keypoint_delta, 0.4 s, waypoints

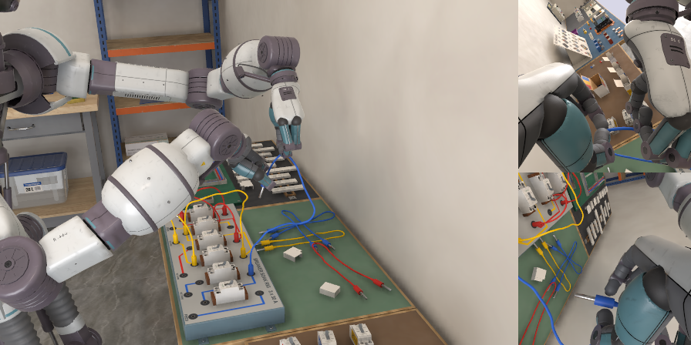R 8 526 1215, 68 71 18, -24 -2 97, 11, tips 24 36 133, 26 81 135, 9 55 93. L 46 466 1222, 1 100 -4, -24 4 97, 0, tips 25 -48 134, 28 -65 135, 9 -56 78. Base. Camera 843, -1 38 92, 100 4 0

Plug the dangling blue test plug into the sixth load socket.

R499500500499501508503501493t500504500i501491500m500500500 L499500501501500498501500498t504478485i505521485m500500500 B500500500
